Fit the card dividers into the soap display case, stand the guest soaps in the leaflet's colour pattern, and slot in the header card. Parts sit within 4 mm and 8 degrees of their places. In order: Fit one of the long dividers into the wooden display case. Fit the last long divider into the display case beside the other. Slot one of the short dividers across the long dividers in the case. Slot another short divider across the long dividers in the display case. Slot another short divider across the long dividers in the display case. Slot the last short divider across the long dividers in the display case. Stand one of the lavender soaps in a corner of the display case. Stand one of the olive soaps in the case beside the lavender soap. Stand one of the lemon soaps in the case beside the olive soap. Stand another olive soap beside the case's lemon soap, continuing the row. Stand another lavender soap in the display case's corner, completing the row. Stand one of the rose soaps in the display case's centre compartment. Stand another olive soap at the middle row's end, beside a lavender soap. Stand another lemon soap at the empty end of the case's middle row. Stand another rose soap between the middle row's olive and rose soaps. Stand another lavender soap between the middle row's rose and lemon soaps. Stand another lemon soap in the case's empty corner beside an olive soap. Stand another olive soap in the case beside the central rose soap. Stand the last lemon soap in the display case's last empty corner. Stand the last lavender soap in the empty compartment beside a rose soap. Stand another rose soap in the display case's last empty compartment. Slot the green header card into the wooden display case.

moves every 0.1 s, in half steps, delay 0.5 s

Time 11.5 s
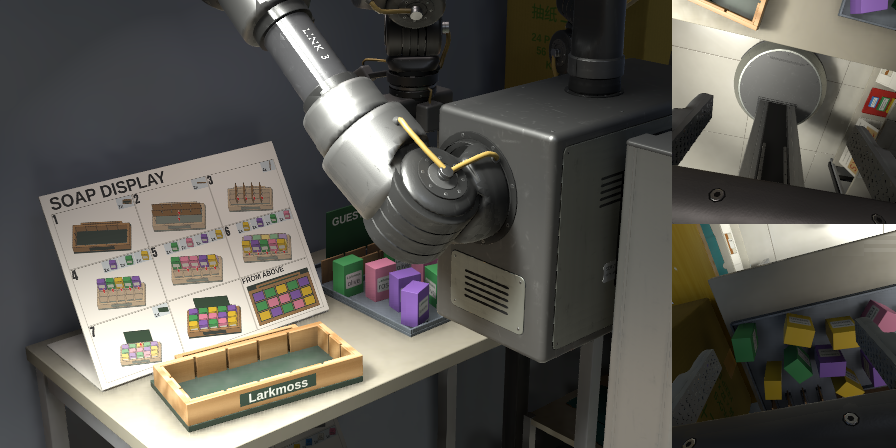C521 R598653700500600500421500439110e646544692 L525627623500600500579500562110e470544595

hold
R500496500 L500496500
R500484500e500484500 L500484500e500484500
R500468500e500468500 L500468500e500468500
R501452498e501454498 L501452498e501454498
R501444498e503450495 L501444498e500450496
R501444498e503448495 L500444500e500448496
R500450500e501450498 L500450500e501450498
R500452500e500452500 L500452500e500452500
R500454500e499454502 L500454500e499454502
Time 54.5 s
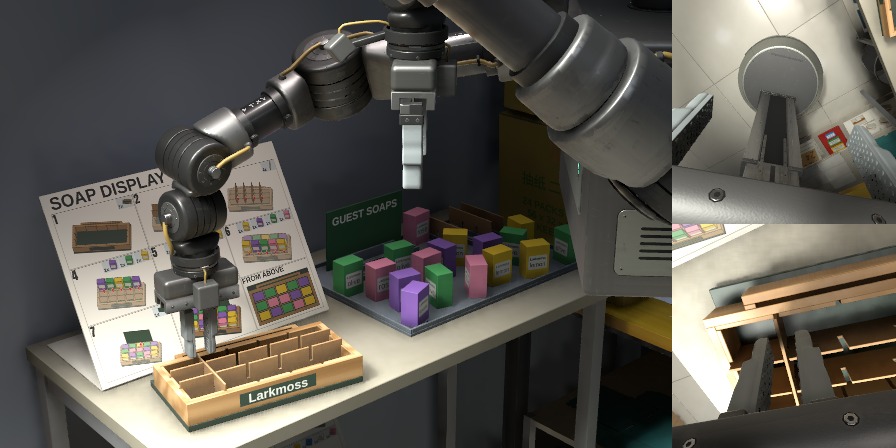C521 R449685617499600501588500547020e499590643 L521598556500600500512500599110e501516497

R605506609
R606508612501496498500
R606508614501496498500
R601506614499494497500e604494593
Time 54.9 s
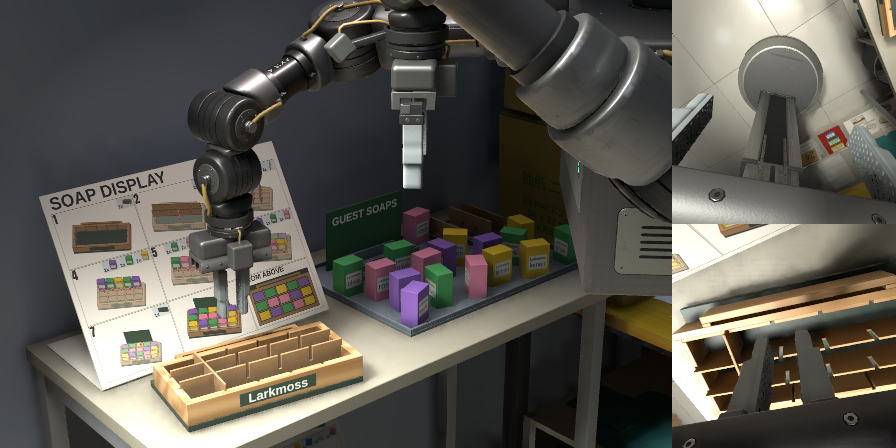C521 R462677631499600501588501548020e506583667 L521598556500600500512500599110e501515498

R597506614e610492585
R594506615498496499500e614490576
R593506617500496500500
R591506620500494500500
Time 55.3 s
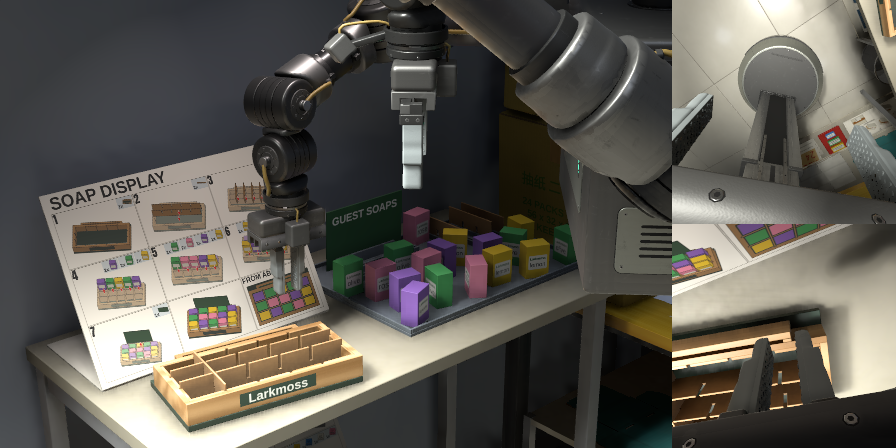C521 R482678652499600501586500551020e522582690 L521599556500600500512500599110e501515498

R587506621
R587506625500496500500
R583506623500496500500
R583506625501496498500
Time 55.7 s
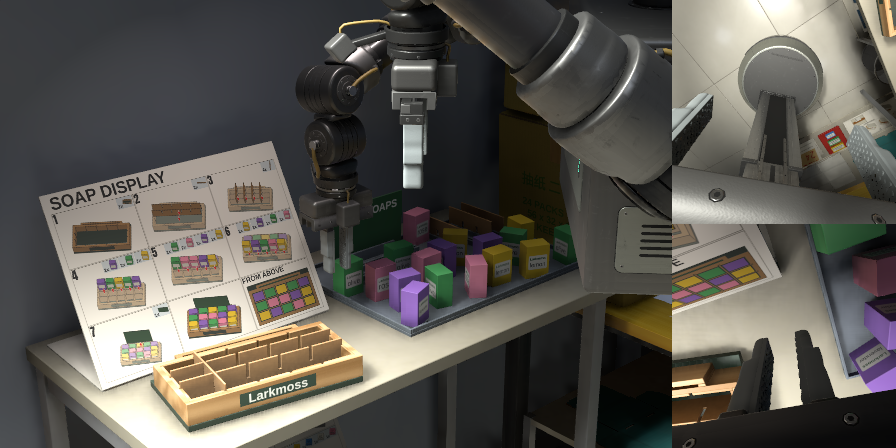C521 R503679677500600500584500554020e549581711 L521599556500600500512500599110e501516498

R580506626503496499500
R577506627502496501500
R576506629502494501500
R574504630
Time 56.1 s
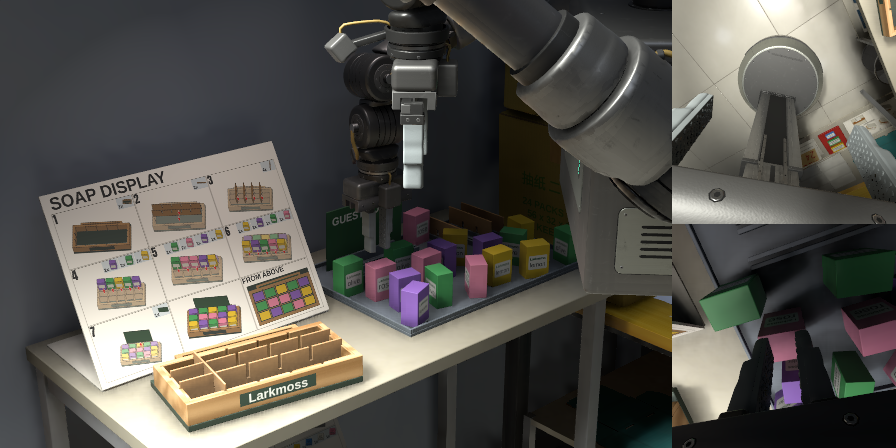C521 R520680701499600500583501556020e573580719 L521598556500600500512500599110e501516498

R571504631501496498500
R572506633501496498500
R570510628
R566514617502496501500
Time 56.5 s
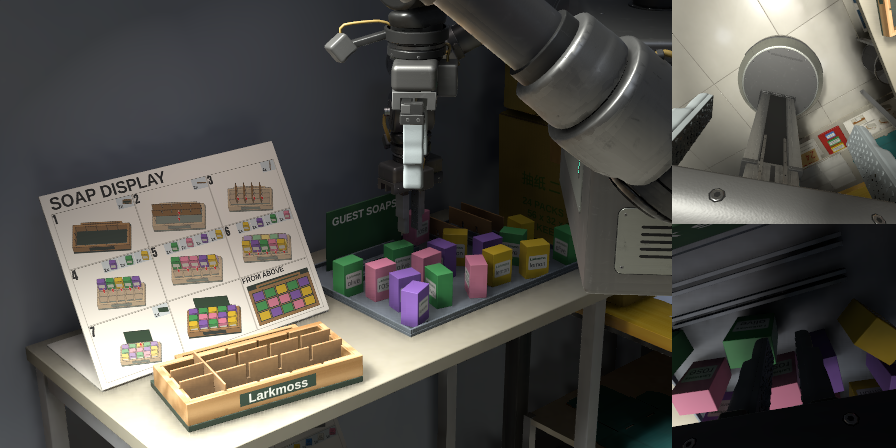C521 R533681722500600500581500558020e586580720 L521598556500600500512500599110e501516498

R553516594
R535518563
R516516532
R504510511
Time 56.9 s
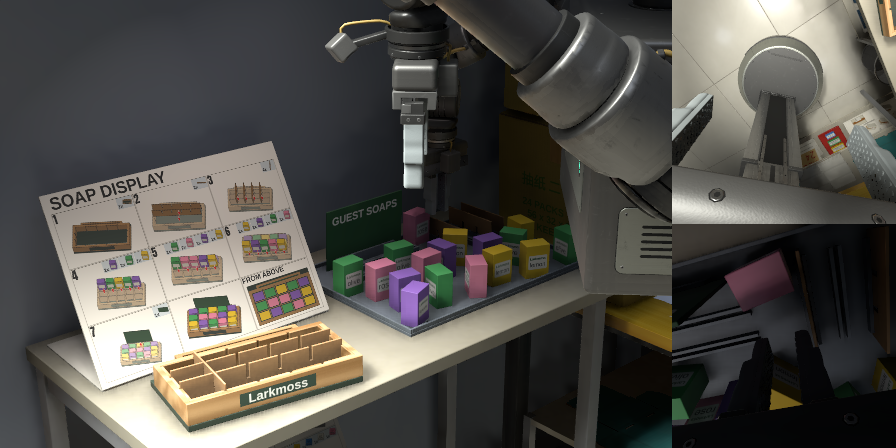C521 R547683747500600499579500561020e592580720 L521598556500600500512500599110e501515498

hold
hold
hold
hold
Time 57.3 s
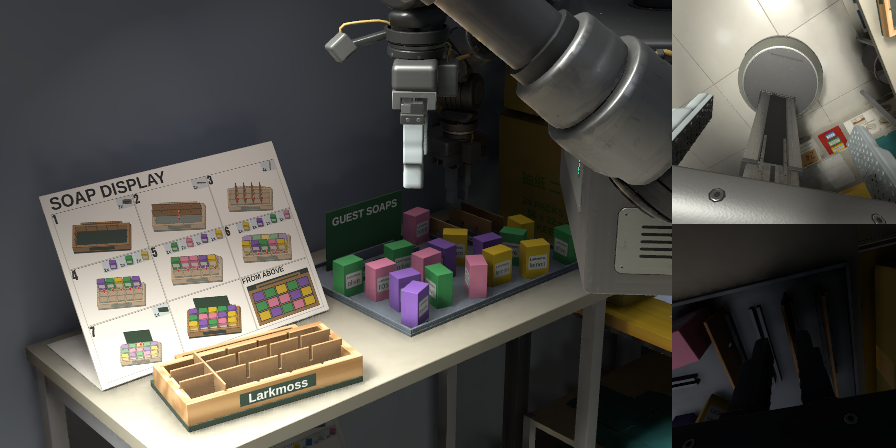C521 R558686766499600499579501562020e587583720 L521598556500600500512500599110e501515498

R500500500
R499502502
R496508505
R494516504
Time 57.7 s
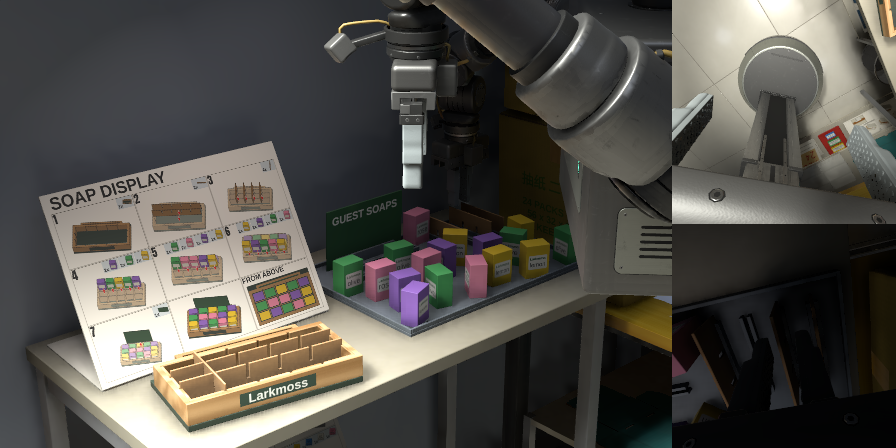C521 R559687767500600500578500562020e586584720 L521598556500600500512500599110e501515498

R496524503
R499528502
R500528500
R500520500
R503510499499498497500
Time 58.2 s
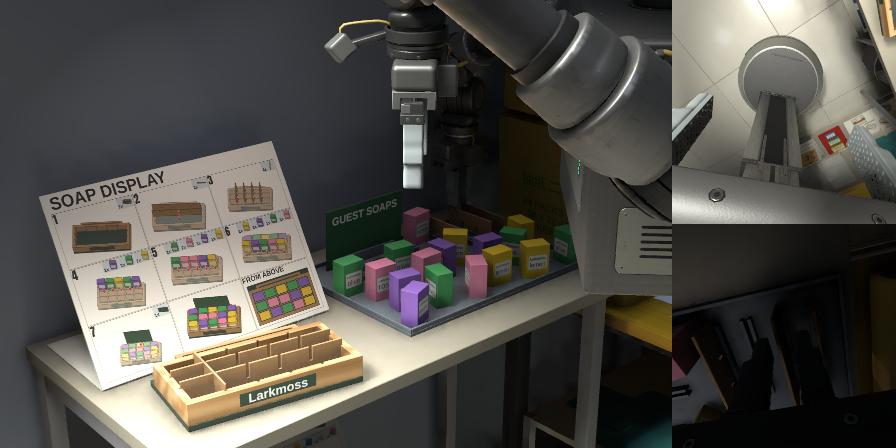C521 R558688768499600500578501562020e585585720 L521598556500600500512500599110e501515498

hold
R499500497
hold
hold
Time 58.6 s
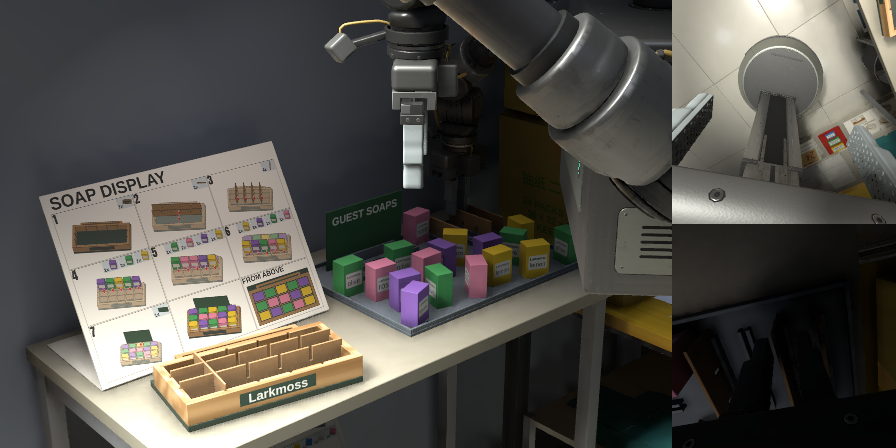C521 R558694768499600501579500562020e582589719 L521598556500600500512500599110e501515498

R500500500
R500500500500500500480
hold
hold
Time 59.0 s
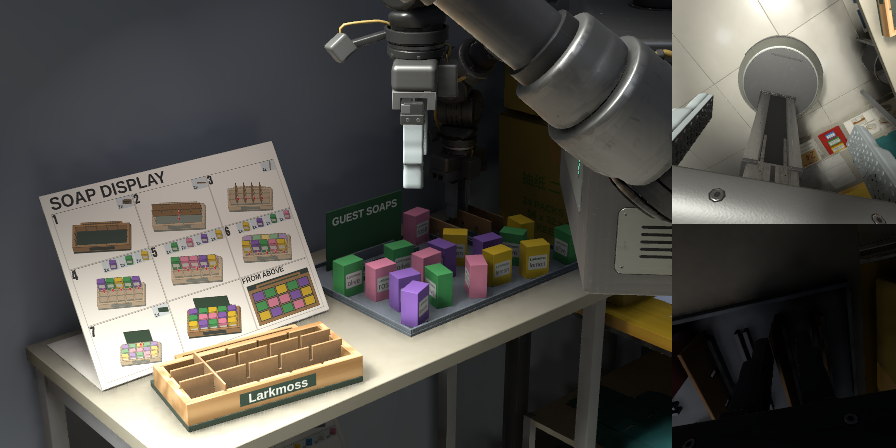C521 R558694768500600500578500562020e581589719 L521598556500600500512500599110e501515498

hold
hold
hold
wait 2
R502494501
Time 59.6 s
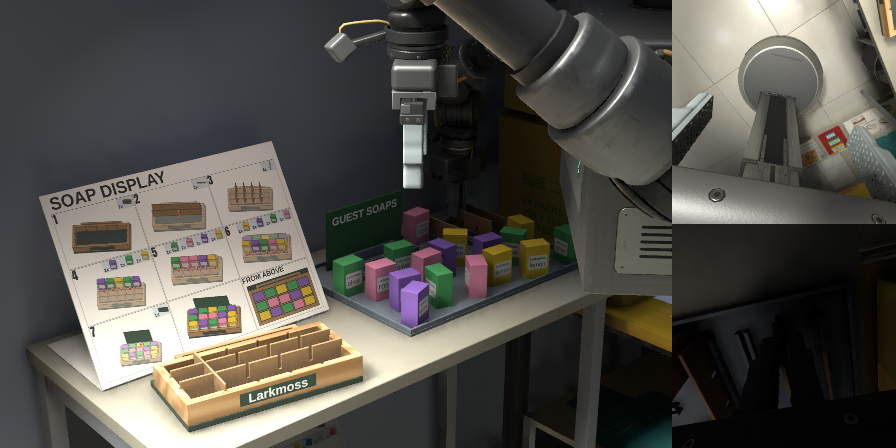C521 R558694768500600501578500562004e581589719 L521598556500600500512500599110e501515498

R502484501
R502466501
R504446502
R500434496
R491436482
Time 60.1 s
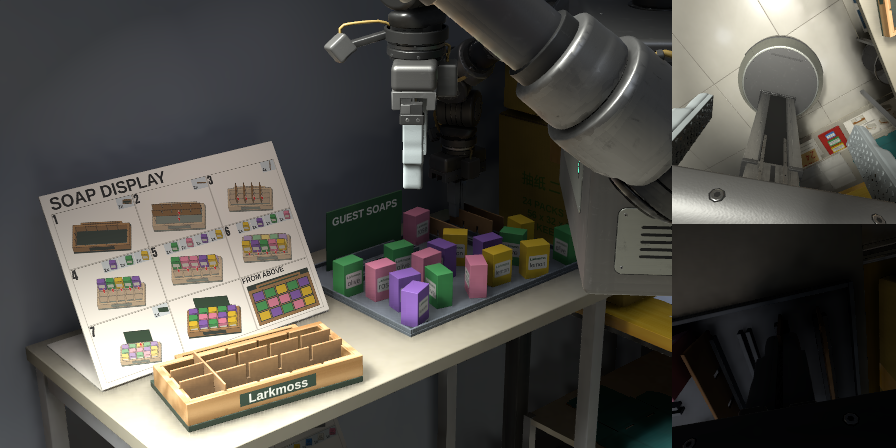C521 R557694768499600500578500562002e581589719 L521598556500600500512500599110e501515498

R475446459498502499500
R455458432
R436470406498502499500
R423482386500504500500
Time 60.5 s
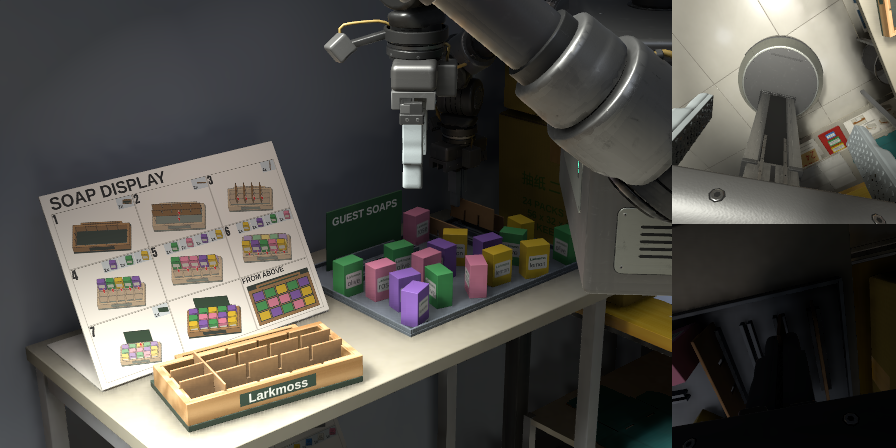C521 R558685768500600501578500562002e586584720 L521598556500600500512500599110e501515498

R418492379
R418498378497504501500
R418500378497504501500e452494499 Le500500500
R417502375497506501500
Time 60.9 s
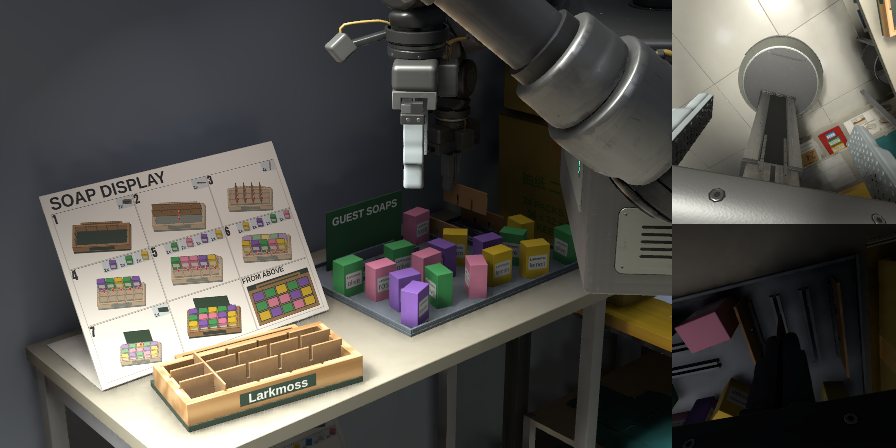C521 R552677759500600500579500562002e591580721 L521598556500600500512500599110e501515498

R415498376
R420500378498506499500
R418500378
R420500378498506499500
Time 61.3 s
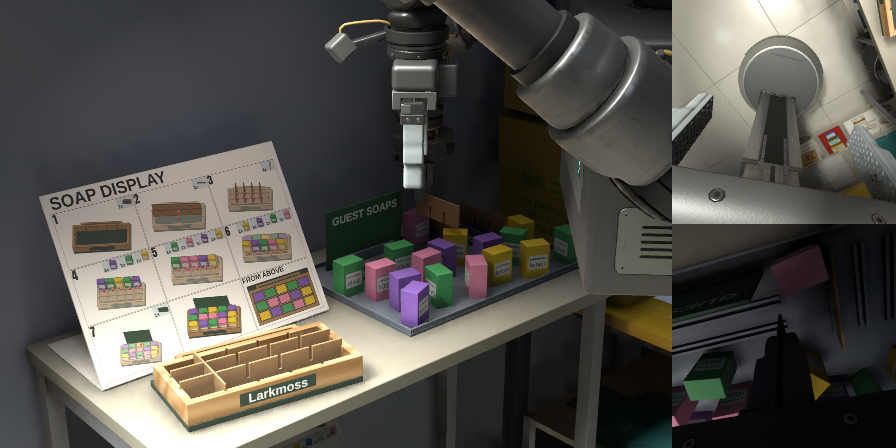C521 R537675737500600501580500560002e590579721 L521598556500600500512500599110e501515498

R418500378e392500471
R418500378500504500500e385500462
R417500377500504500500e387500453
R418500378500506500500e387506444 Le500500500
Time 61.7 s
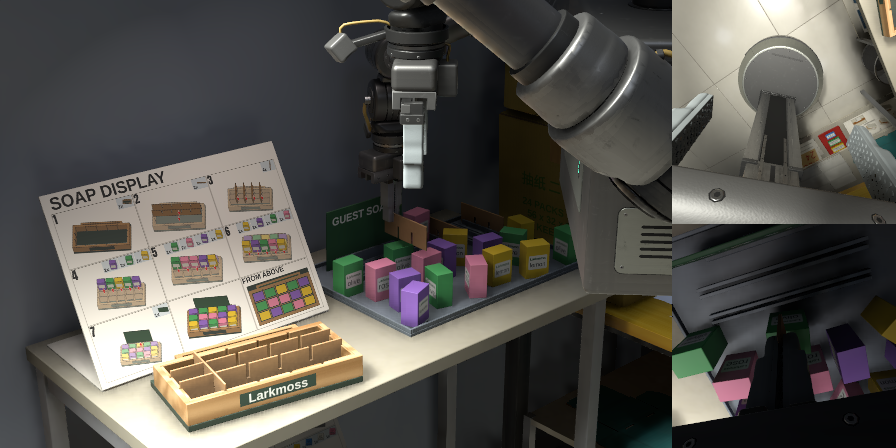C521 R521675713500600501582500557002e577578720 L521598556500600500512500599110e501515498

R418500378499506502500e387508436
R419500380e390508428
R418496378499504502500
R420500378500504500500
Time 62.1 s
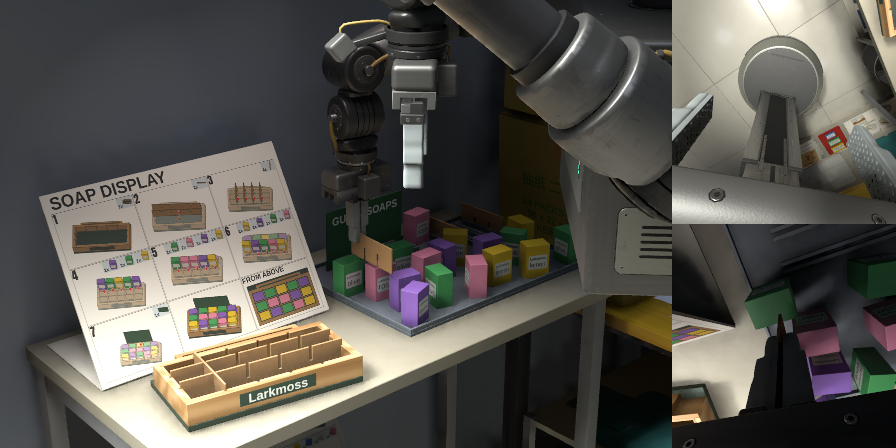C521 R504675687500600501584499554002e552579712 L521598556500600500512500599110e501515498

R418498378500506500500
R418500379
R419502380499504502500
R420504383499504502500
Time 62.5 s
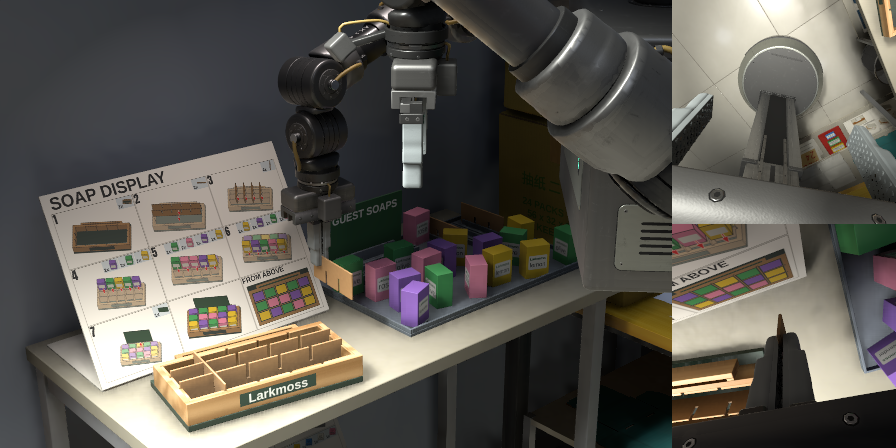C521 R488676664500600500586500552002e530580699 L521599556500600500512500599110e501516498

R431510397e440508392
R443514415
R460518444
R480520468
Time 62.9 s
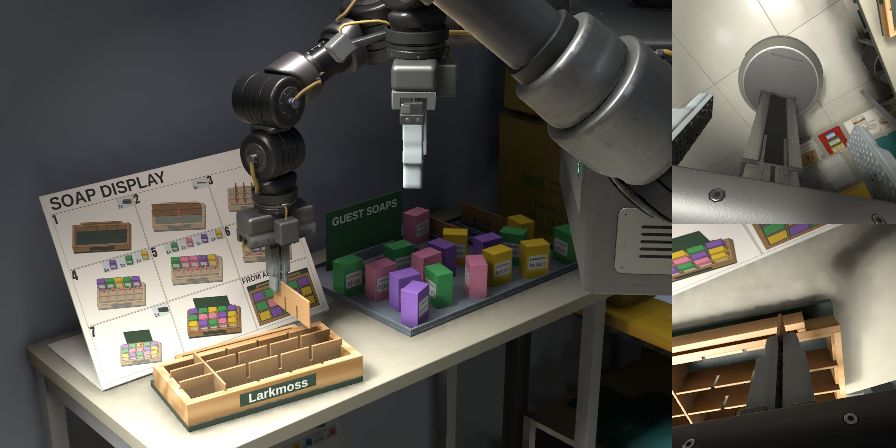C521 R472676640500600500587500549002e512583679 L521598556500600500512500599110e501515498

R492516489
hold
hold
hold
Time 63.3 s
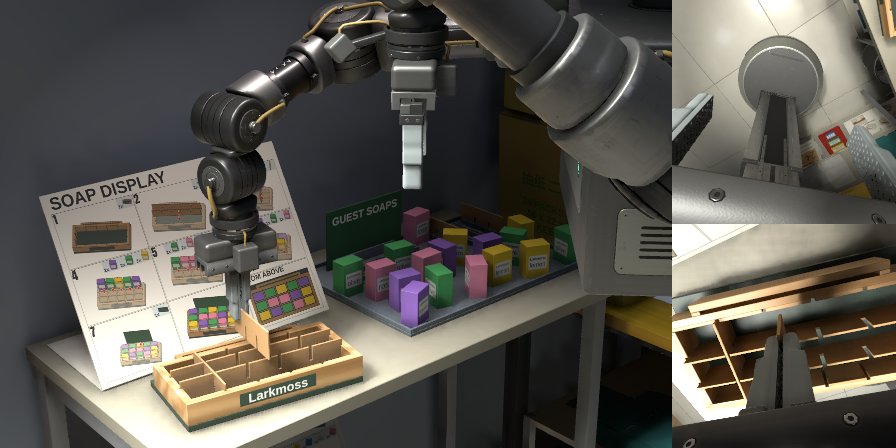C521 R461678623500600500588500548002e503585660 L521598556500600500512500599110e501516498

hold
hold
R498500504502500501500
R496500509
